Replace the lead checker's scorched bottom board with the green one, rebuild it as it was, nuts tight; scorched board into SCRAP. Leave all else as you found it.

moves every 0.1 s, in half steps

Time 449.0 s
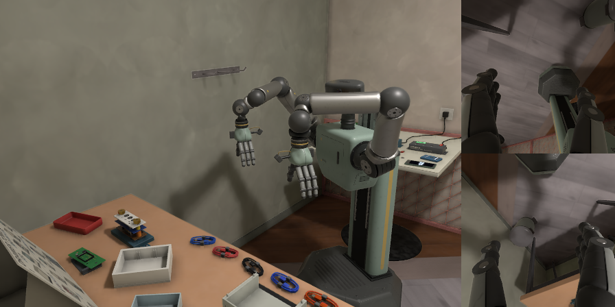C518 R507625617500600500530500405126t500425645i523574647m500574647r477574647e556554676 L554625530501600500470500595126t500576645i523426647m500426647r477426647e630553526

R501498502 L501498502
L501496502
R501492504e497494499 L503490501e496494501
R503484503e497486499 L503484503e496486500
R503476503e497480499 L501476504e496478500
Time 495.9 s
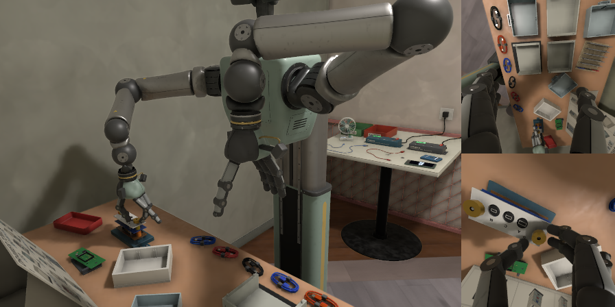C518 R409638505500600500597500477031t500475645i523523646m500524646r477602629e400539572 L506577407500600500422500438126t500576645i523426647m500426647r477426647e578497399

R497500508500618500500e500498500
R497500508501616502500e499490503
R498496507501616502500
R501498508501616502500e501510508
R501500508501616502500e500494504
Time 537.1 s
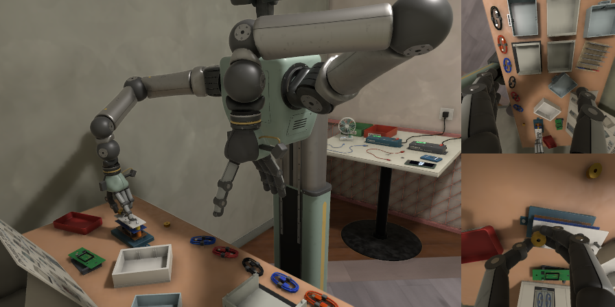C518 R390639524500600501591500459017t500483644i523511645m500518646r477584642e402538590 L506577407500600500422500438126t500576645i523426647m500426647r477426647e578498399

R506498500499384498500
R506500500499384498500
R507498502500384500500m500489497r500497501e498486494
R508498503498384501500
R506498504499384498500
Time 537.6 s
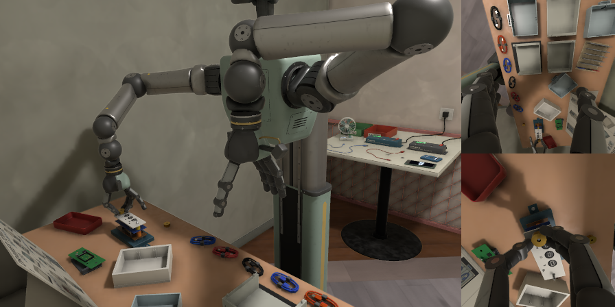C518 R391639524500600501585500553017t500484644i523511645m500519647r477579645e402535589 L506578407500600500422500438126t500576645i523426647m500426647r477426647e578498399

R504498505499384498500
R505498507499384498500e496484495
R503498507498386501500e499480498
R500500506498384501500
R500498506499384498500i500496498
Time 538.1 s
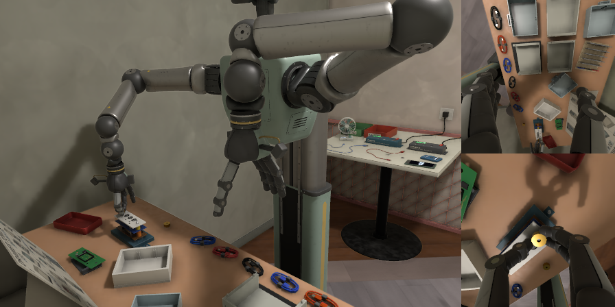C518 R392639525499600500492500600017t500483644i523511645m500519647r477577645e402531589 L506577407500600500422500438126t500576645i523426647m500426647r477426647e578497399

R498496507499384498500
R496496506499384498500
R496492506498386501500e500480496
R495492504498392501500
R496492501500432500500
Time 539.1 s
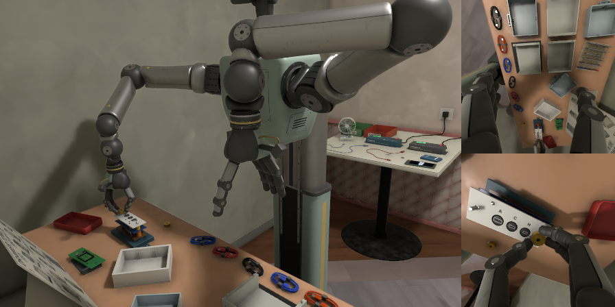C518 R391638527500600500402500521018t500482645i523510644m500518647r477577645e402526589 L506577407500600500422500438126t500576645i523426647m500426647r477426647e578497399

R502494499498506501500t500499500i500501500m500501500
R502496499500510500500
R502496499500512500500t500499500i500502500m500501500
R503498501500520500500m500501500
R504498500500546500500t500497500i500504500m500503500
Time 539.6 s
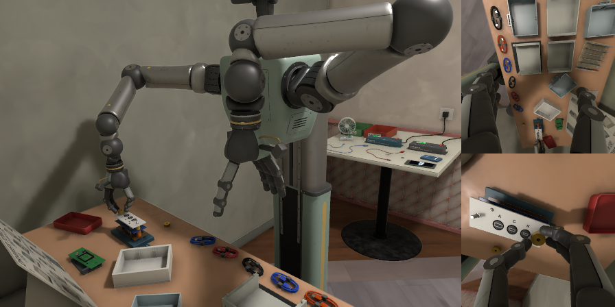C518 R391638527500600499407500536023t500480645i523512644m500520647r477577645e402527589 L506578407500600500422500438126t500576645i523426647m500426647r477426647e578497399

R504498500500574500500t500494500i500508501m500505500r500508496
R506500500500594500500i500509502m500503499r500514492
R506500498500608500500t500497500i500508502r500514492e500510494
R502498495501614502500r500513492
R502498495503616501500i500503501r500510493
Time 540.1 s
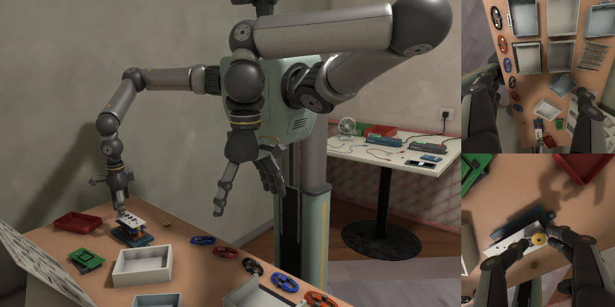C518 R392638526499600500465500594031t500475645i523522646m500524647r477592637e402530590 L506578407500600500422500438126t500576645i523426647m500426647r477426647e578498399

R502500495500616500500r500509494
R500500496501616502500r500507495
R499500496501614502500e496510491
R499500496501616502500r500502498
R497498497500616500500
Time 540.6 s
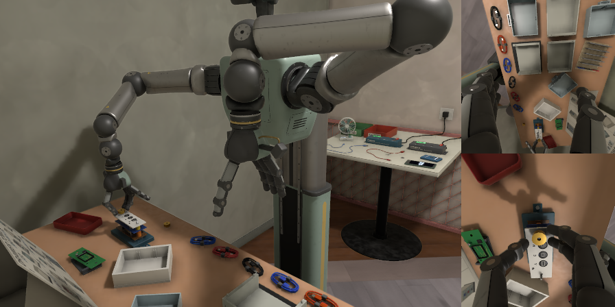C518 R391638524500600501575500567031t500475645i523523647m500524647r477601631e402533589 L506577407500600500422500438126t500576645i523426647m500426647r477426647e578498399

R496500500500614500500
R494500500501616502500r500503497e498510494
R496500501501616502500 Le496496500
R496498501501614502500
R495498504501614502500
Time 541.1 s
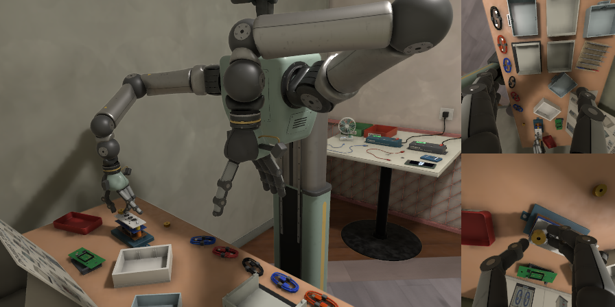C518 R390638524500600501594500465031t500475645i523523647m500524647r477600631e402536589 L506577407500600500422500438126t500576645i523426647m500426647r477426647e578497399

R496502506500616500500
R498498505500614500500
R499498509501616502500
R499498509501616502500
R501500508501614502500
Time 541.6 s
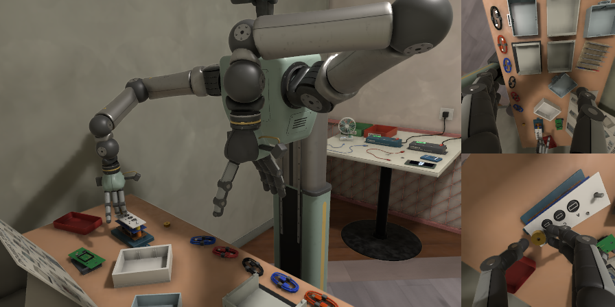C518 R389638526501600500523500403031t500475645i523523647m500524647r477600631e403540592 L506577407500600500422500438126t500576645i523426647m500426647r477426647e578497399

R503500507501616502500e501506504
R505498507501614502500e501504504
R507498506500616500500e502508506
R508500505500616500500e503510507
R508500503501614502500e502508506
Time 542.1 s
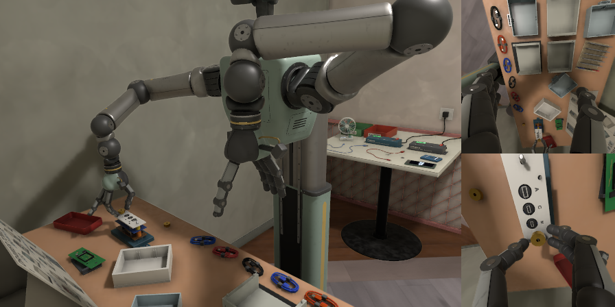C518 R390638527501600500418500443031t500475645i523523647m500524647r477600631e404542594 L506578407500600500422500438126t500576645i523426647m500426647r477426647e578498399

R508502503501614502500
R507502502501608502500
R504500500501568502500
R503498501500524500500
R503498501
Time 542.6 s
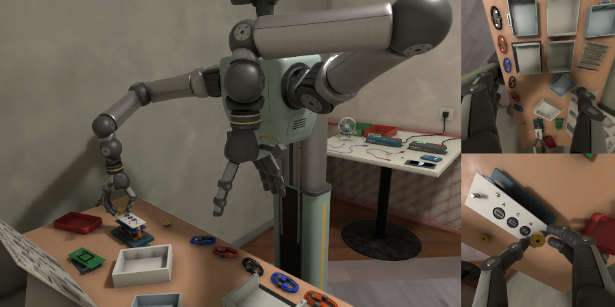C518 R391639527500600500400500502031t500475645i523523647m500524647r477600631e404545595 L506577407500600500422500438126t500576645i523426647m500426647r477426647e578498399

R503498501500500500500
hold
hold
R501498502500498500500t500502500i500498500m500498500r500502498
R501500502500496500500t500505500i500495500m500495500
R501500502500494500500t500509500i500492500m500492500
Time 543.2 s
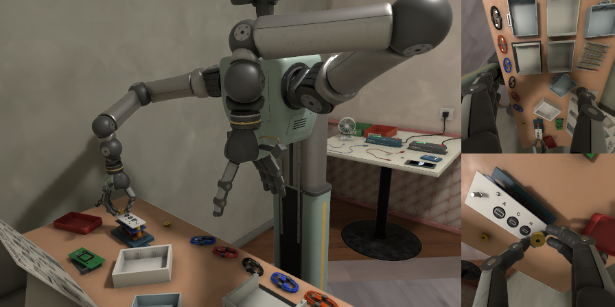C518 R391639527500600500400500500026t500478645i523520647m500521647r477600632e404545595 L506577407500600500422500438126t500576645i523426647m500426647r477426647e578498399

R502498499500492500500t500511500i500490500m500490500
R502498499498488501500t500505500i500495500m500495500
R500498500498480501500t500499500i500495500m500500499
R498498501500454500500t500505498i500499499m500495498
R496500500500426500500t500510496i500496498m500492497r500499500
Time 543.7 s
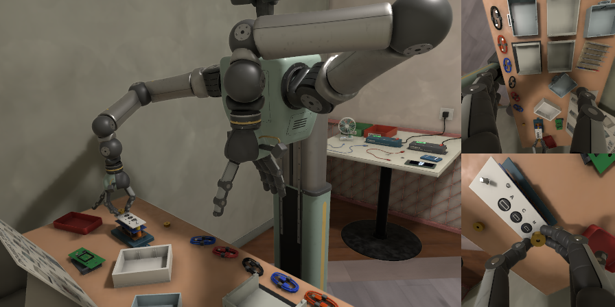C518 R390639527500600500404500473019t500481646i523512646m500518647r477599632e404544595 L506577407500600500422500438126t500576645i523426647m500426647r477426647e578498399

R496498500499404498500t500513495i500494497m500490497r500496503e496488491
R497498497499390498500i500495498r500494505
R496498495500384500500m500490497r500495503
R498496494498386501500r500497502
R499498496499384498500e496490489
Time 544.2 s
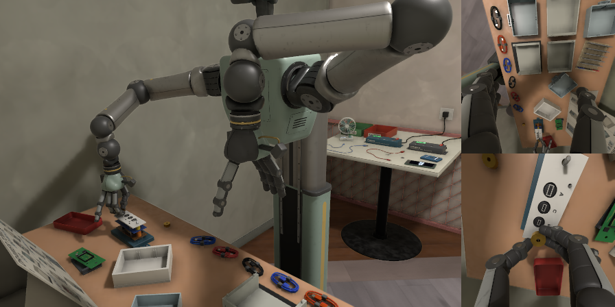C518 R389639526500600500474500403017t500483645i523511645m500517647r477591639e404542593 L506578407500600500422500438126t500576645i523426647m500426647r477426647e578497399

R500498496499384498500r500494503
R502496495499384498500
R502496495500384500500e495484487
R505498496500384500500r500494503
R505496496499384498500m500489496r500493503
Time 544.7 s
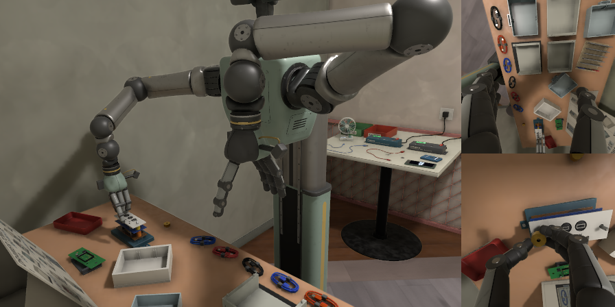C518 R389639525500600500574500433017t500483645i523511645m500518647r477583643e403539591 L506578407500600500422500438126t500576645i523426647m500426647r477426647e578498399

R506498498499386498500
R506498500500386500500e498486488
R507496502500384500500
R507498502499386498500
R508498503499384498500
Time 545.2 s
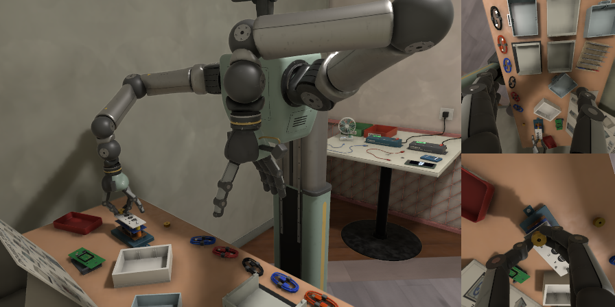C518 R391639524500600500594499534017t500484645i523511646m500518647r477578645e402536589 L506578407500600500422500438126t500576645i523426647m500426647r477426647e578496399

R506498504500384500500e497486493
R505498507498384501500
R503496507500386500500
R501496508500384500500e499484496
R501498508499384498500e499484496
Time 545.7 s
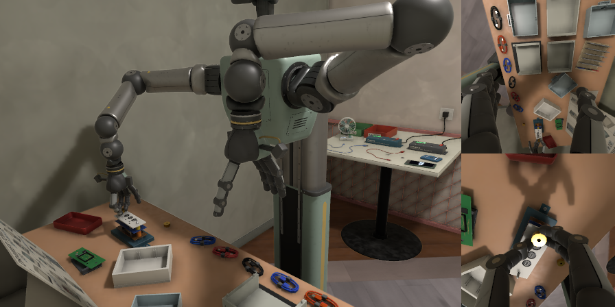C518 R392639525500600500513500599017t500484645i523511646m500518647r477578645e402532589 L506577407500600500422500438126t500576645i523426647m500426647r477426647e578497399

R499498509499384498500e498484501
R497496508498384501500e500484496
R496494506498386501500
R494492507498384501500
R493492505499382498500
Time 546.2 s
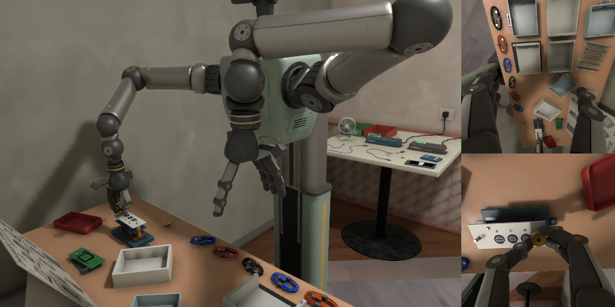C518 R392638527500600500418500558016t500484645i523511645m500518647r477578645e402528589 L506577407500600500422500438126t500576645i523426647m500426647r477426647e578497399

R493492505500390500500
R496494501498434501500e500486494
R498496501498476501500
hold
hold
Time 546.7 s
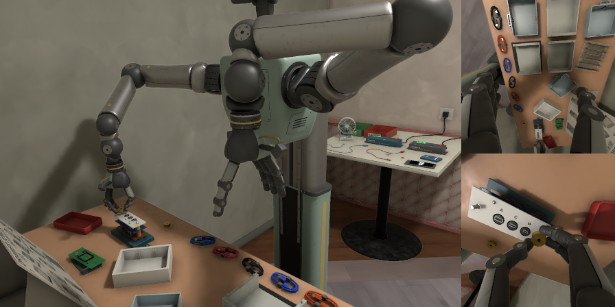C518 R391638527500600500402500520016t500484645i523511646m500518647r477578645e402526589 L506577407500600500422500438126t500576645i523426647m500426647r477426647e578497399

R499484498
R500470500500502500500
R503460501500508500500
R511458506500518500500t500506498i500498499m500491497r500499501
R520464514500546500500
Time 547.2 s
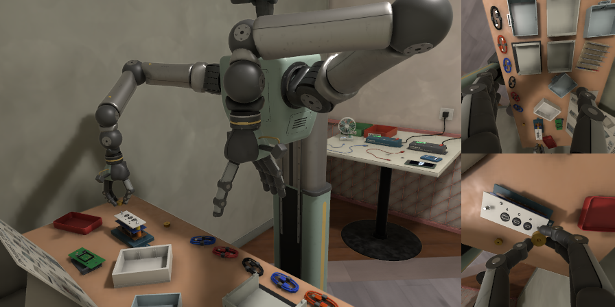C518 R392629528500600499405500530017t500484645i523511646m500518647r477578645e403523592 L506578407500600500422500438126t500576645i523426647m500426647r477426647e578497399

R530474523500572500500
R536486527500586500500i500497499m500490497
R538494526500588500500t500508497i500496498e508504527
R538498526502588499500t500509497i500495498m500489496
R535498525502588499500m500488496
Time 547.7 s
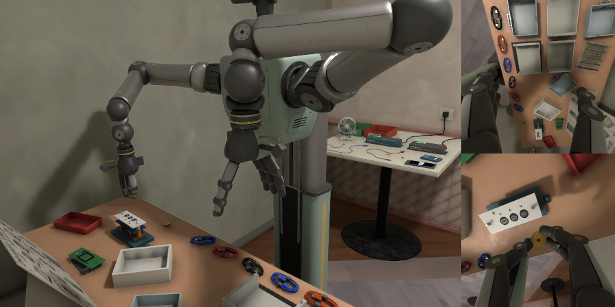C518 R401627534500600500448500585017t500484645i523511645m500518647r477577645e406524600 L506577407500600500422500438126t500576645i523426647m500426647r477426647e578497399

R536500527503588501500
R538500526501588502500
R538502526500588500500t500510496
R536506527500590500500e509504518
R536520527500588500500
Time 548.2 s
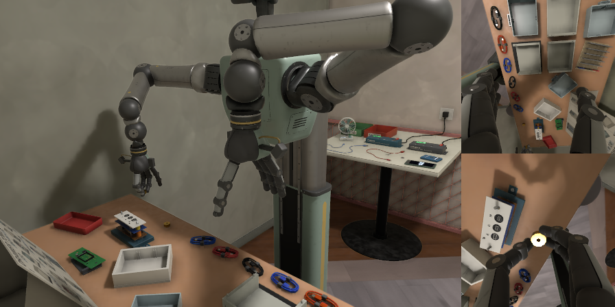C518 R411629542500600500536500593016t500484645i523511645m500517647r477577645e409527608 L506577407500600500422500438126t500576645i523426647m500426647r477426647e578497399

R535536525500584500500
R526564518502560499500
R515586511501534502500
R507588506501514502500e491544482
R503572503
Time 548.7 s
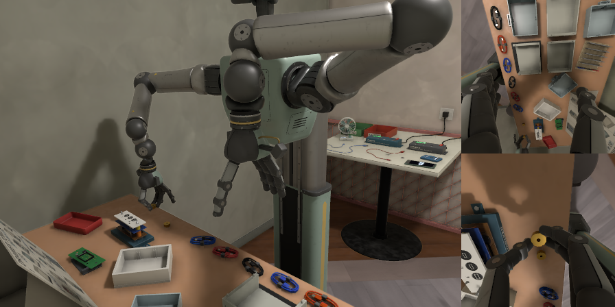C518 R415646545500600501569500572016t500484645i523511645m500517647r477577645e408536607 L506577407500600500422500438126t500576645i523426647m500426647r477426647e578497399

R503552501
R503536501
R503526501t500508497i500497499m500490496
R501524502t500506498i500499500m500491497
R501520502
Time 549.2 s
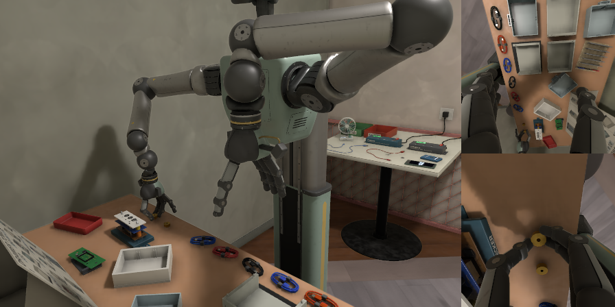C518 R416657545500600501569500572016t500483645i523511645m500518647r477577645e407541604 L506577407500600500422500438126t500576645i523426647m500426647r477426647e578497399

R501514502
Ri500498499
R503500501
hold
hold
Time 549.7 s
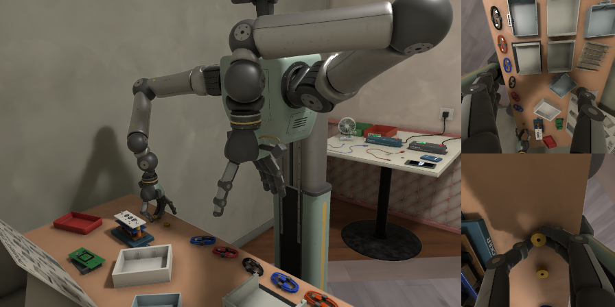C518 R415659545500600500569500572017t500483645i523511645m500518647r477577645e407542603 L506577407500600500422500438126t500576645i523426647m500426647r477426647e578497399

Rt500503499i500499500m500495499
Rt500501500i500500501m500499500
Rt500499500i500501500m500501500
hold
Rt500499500i500501500m500501500
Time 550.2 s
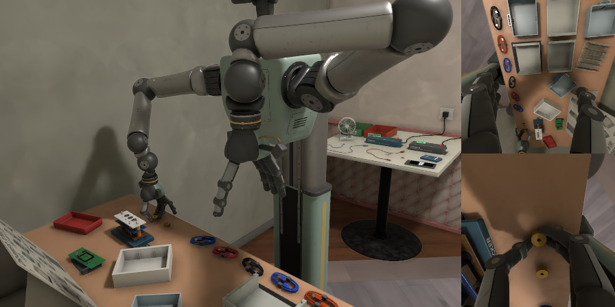C518 R415659545500600500569500572019t500482645i523513646m500519647r477577645e407542603 L506577407500600500422500438126t500576645i523426647m500426647r477426647e578497399

Rt500498500i500502500m500501500
Rt500494500i500506500m500505500r500502499
Rt500489500i500513500m500509499r500513493
Rt500488500i500513500m500510499r500516491
Rt500489500i500508501m500507500r500516490
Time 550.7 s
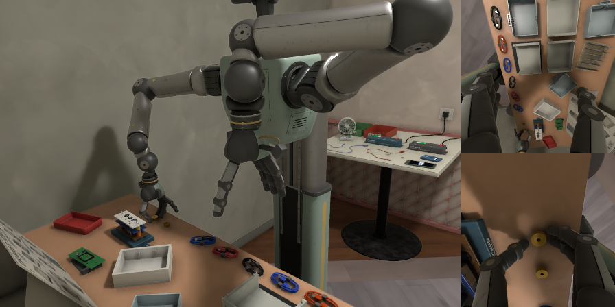C518 R416659545500600501569500572036t500474645i523525646m500528646r477589639e407542603 L506577407500600500422500438126t500576645i523426647m500426647r477426647e578497399

Rt500491500m500501500r500513491
Rm500497500r500510492
R500490500r500507494
R500474500t500499500
R502460499t500503500
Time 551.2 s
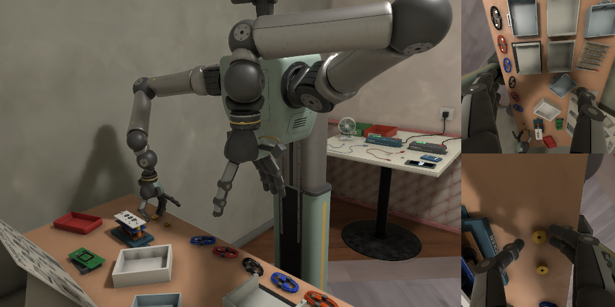C518 R415657545500600501569500572042t500467645i523526647m500526646r477601630e407541604 L506577407500600500422500438126t500576645i523426647m500426647r477426647e578497399

R503456501t500505500
R503466501
Rt500504500
hold
hold
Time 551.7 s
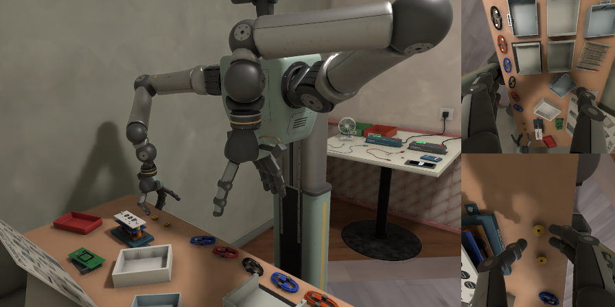C518 R416650545500600501569500572036t500472645i523526647m500526646r477602629e408538606 L506577407500600500422500438126t500576645i523426647m500426647r477426647e578497399

R501498502
Rt500498501i500502501m500502501r500499501
Rt500486504i500513503m500513503r500493506
Rt500473505i500528504m500526504r500483513
Rt500461501i500541500m500540500r500476515
